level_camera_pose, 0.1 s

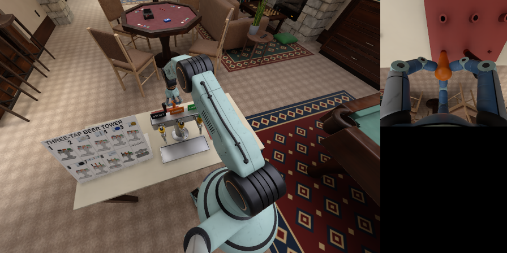R -120 698 631, -1 100 0, -97 -1 23, 25, tips 0 -22 132, 18 10 132, -17 9 132. Base. Camera 788, 0 85 53, 100 0 0
R470675408499600500403499523025t500500500i500500500m500500500 B500500500

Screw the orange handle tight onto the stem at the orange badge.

R470673408499600500403499523011t500506497i490494494m510495494
